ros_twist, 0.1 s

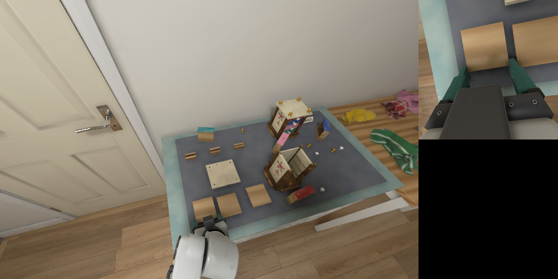R 628 152 36, 50 0 -86, 0 -100 0, 77. Base. Camera 514 176 680, 58 -15 -80, -26 -97 0

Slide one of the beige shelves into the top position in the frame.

twist: {linear: {x: -0.072, y: 0.000, z: 0.082}, angular: {x: 0.00, y: 0.00, z: 0.00}}
gripper: {position: 0.067}
cmd_vel: {linear: {x: 0.000, y: 0.000}, angular: {z: 0.00}}
